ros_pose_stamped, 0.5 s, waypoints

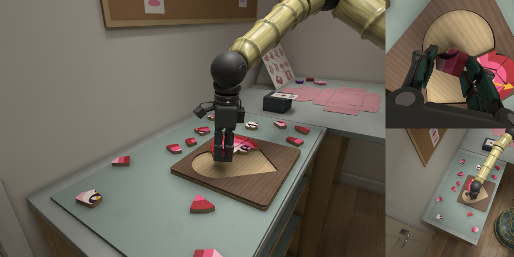R 647 -10 85, 7 -4 -100, 42 -91 7, 51. Camera 409 547 417, 47 -78 -40, -86 -50 -4
pose: {position: {x: 0.6473, y: -0.0097, z: 0.0846}, orientation: {x: 0.976, y: 0.215, z: 0.030, w: 0.028}}
gripper: {position: 0.0511}

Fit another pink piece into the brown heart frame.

pose: {position: {x: 0.6021, y: -0.0817, z: 0.0846}, orientation: {x: 0.970, y: -0.236, z: 0.054, w: 0.017}}
gripper: {position: 0.0415}
